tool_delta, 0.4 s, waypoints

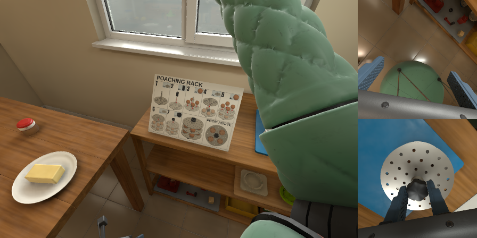R 487 488 514, 0 100 1, -83 1 -56, 33. L -199 746 131, 12 93 35, 97 -18 14, 110. Base. Camera 1438, 0 68 73, 100 0 0

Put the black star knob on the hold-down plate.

R499501499499500572515 L500500500 B500500500
